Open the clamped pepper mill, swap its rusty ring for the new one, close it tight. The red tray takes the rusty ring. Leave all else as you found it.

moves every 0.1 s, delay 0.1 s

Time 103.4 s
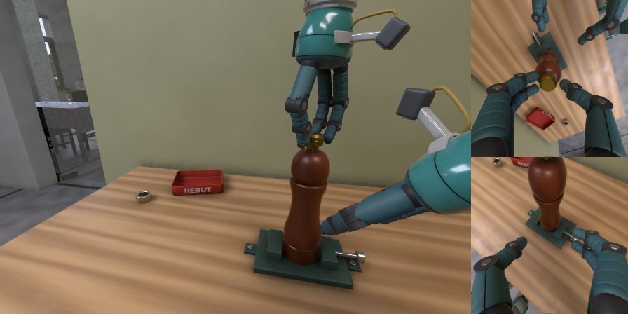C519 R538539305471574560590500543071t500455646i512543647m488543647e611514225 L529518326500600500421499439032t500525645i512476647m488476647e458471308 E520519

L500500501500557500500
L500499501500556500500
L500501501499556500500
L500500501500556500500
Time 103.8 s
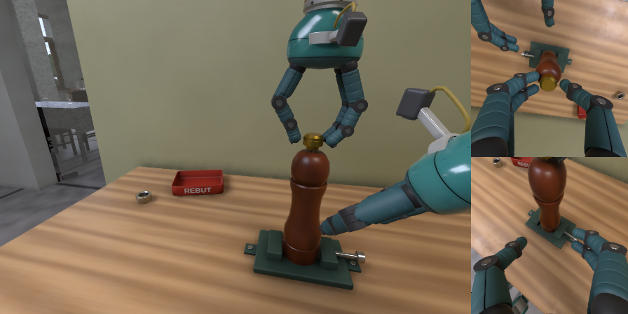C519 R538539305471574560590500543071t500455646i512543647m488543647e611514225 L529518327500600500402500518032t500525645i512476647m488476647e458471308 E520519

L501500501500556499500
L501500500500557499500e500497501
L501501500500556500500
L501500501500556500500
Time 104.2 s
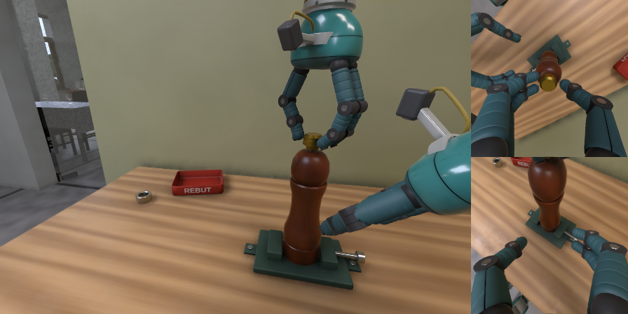C519 R538539305471574560590500543071t500455646i512543647m488543647e611514225 L529518327500600500448500585032t500525645i512476647m488476647e458471308 E520519

L501500501499557500500
L500500500499556500500
L500500499500556500500e500497500
L501500499500556500500
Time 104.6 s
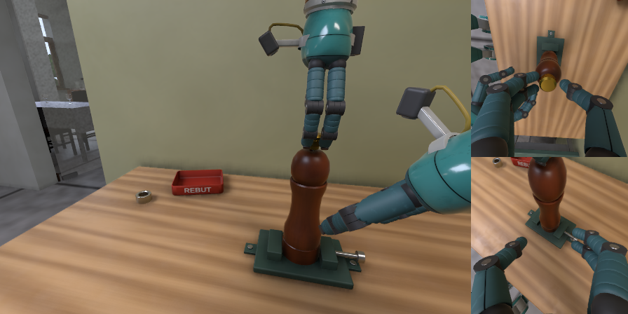C519 R538539305471574560590500543071t500455646i512543647m488543647e611514225 L529518327500600500528500596032t500525645i512476647m488476647e458471308 E520519

L501500499500556499500
L501501499500552499500
L500500500500533500500
hold
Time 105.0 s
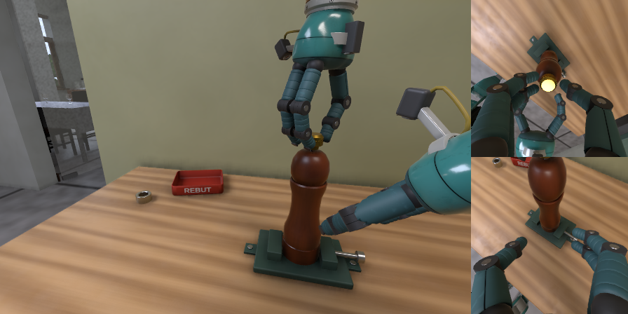C519 R538539305471574560590500543071t500455646i512543647m488543647e611514225 L530518327501600500589499546032t500525645i512476647m488476647e458471308 E520519

L500500500500502500500
hold
hold
Lt500496500i500505500m500505500
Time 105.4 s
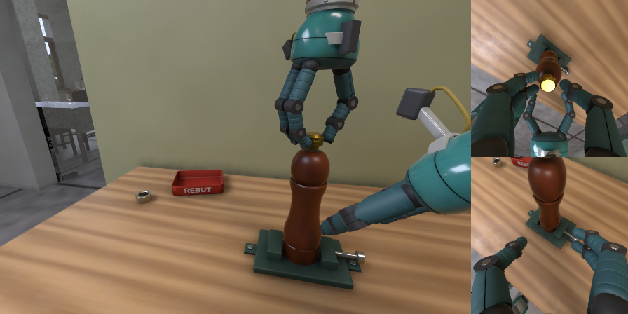C519 R538539305471574560590500543071t500455646i512543647m488543647e611514225 L530518327500600500593500536032t500525645i512476647m488476647e458471308 E520519

Lm500506500
Lt500496500i500505500
Lt500496500i500505500m500506500
Lt500496500i500505500m500506500
Lt500496501i500502500m500501500
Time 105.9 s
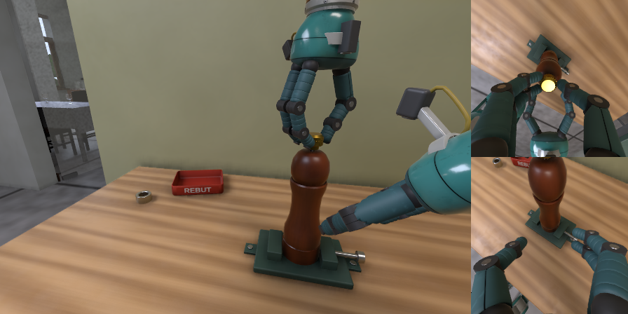C519 R538539305471574560590500543071t500455646i512543647m488543647e611514225 L530518327500600500593500536021t500520645i512482647m488482647e458471308 E520519

Lt500492497i500507497m500507497
Lt500483492i500514494m500514494
L500500500500496500500t500476487i500520491m500521491
L500499500500477500500
L500499500500456500500t500479490i500517493m500519492e500497500
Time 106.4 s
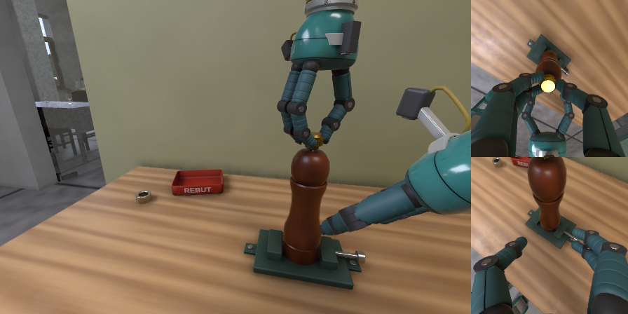C519 R538539305471574560590500543071t500455646i512543647m488543647e611514225 L530518327500600500590500543016t500517645i512484646m488483646e458471308 E520519

L499499500500446500500t500484494i500513496m500515495
L499498500500444500500
L499498500500444501500t500484493
L500499500500443501500t500481491i500515494m500517493
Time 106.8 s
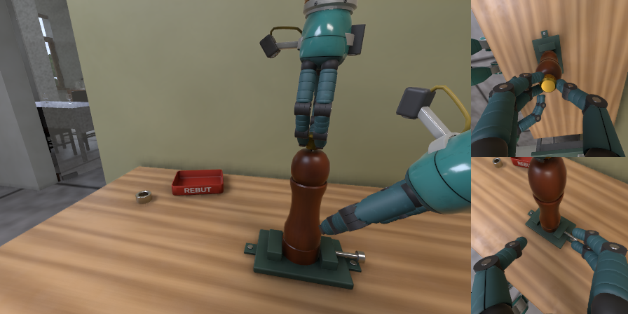C519 R538539305471574560590500543071t500455646i512543647m488543647e611514225 L529518327500600500534500594017t500518645i512484646m488483647e458470308 E520519

L500499500501443500500t500483493i500513495m500515494e500498500
L499499500501444500500t500481491i500515494m500517493
L499498500500444500500t500479490i500517493m500518492
L500499500500443500500t500480491i500516494m500518493
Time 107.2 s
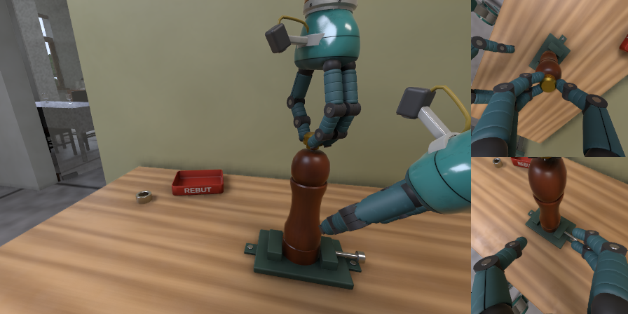C519 R538539305471574560590500543071t500455646i512543647m488543647e611514225 L529518327500600500453500589017t500517645i512484646m488483647e458471308 E520519

L500500499500443501500t500479490i500516493m500519492e500499500
L499500499500444501500t500477488i500518492m500520491
L499499500501444500500
L500500499501444500500t500477489
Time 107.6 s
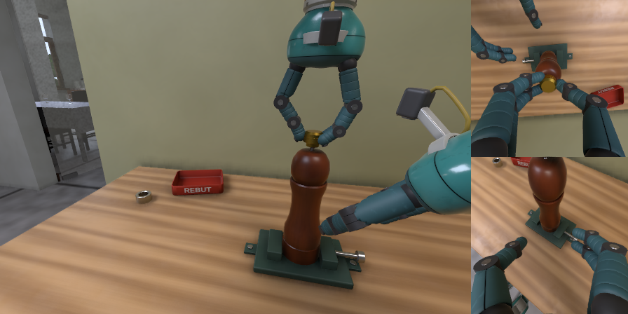C519 R538539305471574560590500543071t500455646i512543647m488543647e611514225 L529517327499600500403500525016t500517645i512485646m488484647e458471308 E520519

L500500499500444500500e500499500
L500500499500444500500
L500499500500444500500
L501500499500444500500
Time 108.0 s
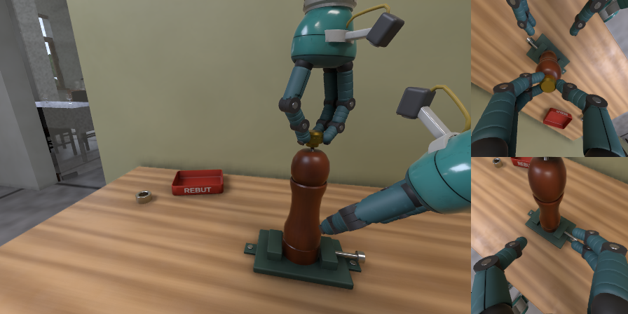C519 R538539305471574560590500543071t500455646i512543647m488543647e611514225 L529517326500600500417500445016t500517644i512485646m488483647e457471308 E520519

L501499500500444501500
L501499500500444501500e501498500
L501499499501443500500
L500499500501443500500
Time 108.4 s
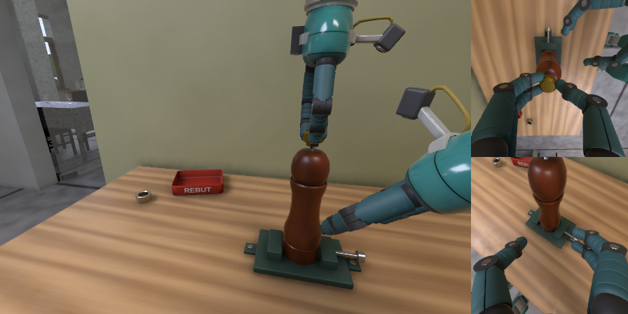C519 R538539305471575560590500543071t500455646i512543647m488543647e611514225 L529517326500600499485499401016t500517644i512485646m488483647e458471308 E520519

L500499500500444500500
L501500500500444500500e501499499
L501500500500444501500
L501499501500443501500
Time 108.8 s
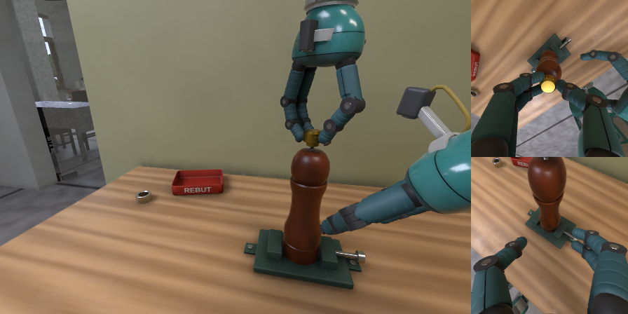C519 R538539305471574560590500543071t500455646i512543647m488543647e611514225 L529517326500600500563500422016t500517644i512485646m488483647e458472308 E520519

L501500501501443500500
L500499501501447500500
L500500500500467500500
L500500500
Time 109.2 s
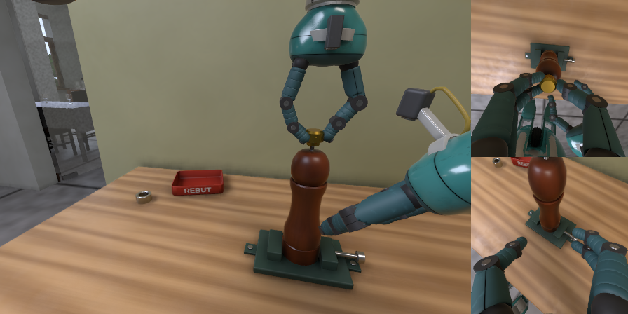C519 R538539305471574560590500543071t500455646i512543647m488543647e611514225 L530517327500600500599500489016t500517644i512485646m488483647e458473308 E520519

Lt500480490i500516493m500519492
Lt500484493i500512495m500515494
Rt500504500i500496500m500496500 L500499500t500485494i500512496
Rt500505500i500495500m500495500 L500494500500501500500i500511496m500514495e500493501
Rt500505500i500495500m500495500 L499488500500503500500t500485494
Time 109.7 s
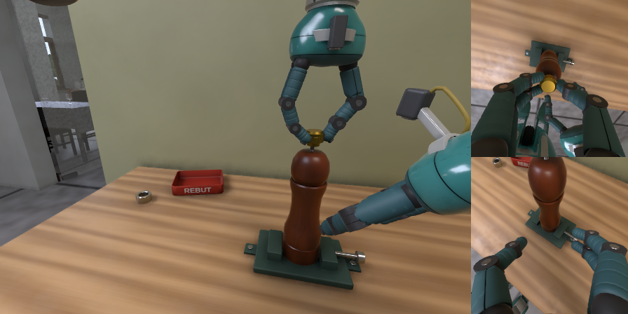C519 R538539305471574560590500543070t500456646i512543647m488543647e611514225 L530517326501600500600499493016t500517645i512484646m488483647e458473308 E520519

Rt500501500i500499500m500499500 L494485502500506500500m500513495
Rt500507500i500495500m500495500 L488486504500509500500m500514495
Rt500502500i500498500m500498500 L476493508500512500500t500483493i500513495m500516494
Rt500507499i500495499m500495499 L467499511500516500500t500481491i500514494m500517493
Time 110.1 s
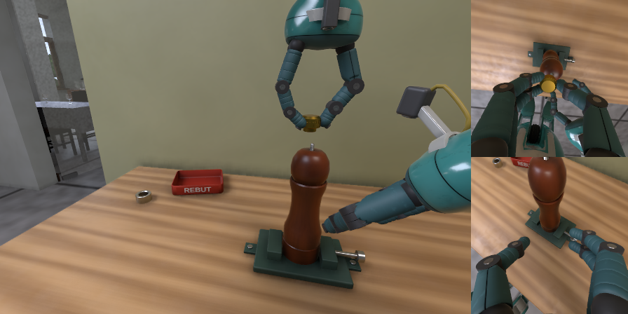C519 R538539305471574560590500543061t500461646i512538647m488538647e611514225 L527511327501600500599499484017t500518645i512484646m488483647e456469309 E520519

Rt500499500i500501500m500501500 L462503512500518500500t500480491i500515494m500518493
Ri500501500m500501500 L462503512500518500500
L463504512499518500500
L465505512499518500500
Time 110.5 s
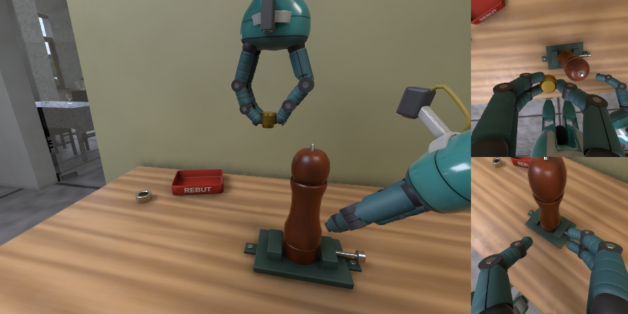C519 R538539305471574560590500543056t500463645i512536646m488536646e611514225 L512512332501600500592500460016t500517645i512485646m488484647e442470310 E520519

L469511510500518501500
L474517508500518501500
L480524506500518500500e480508497
L484530505500518500500
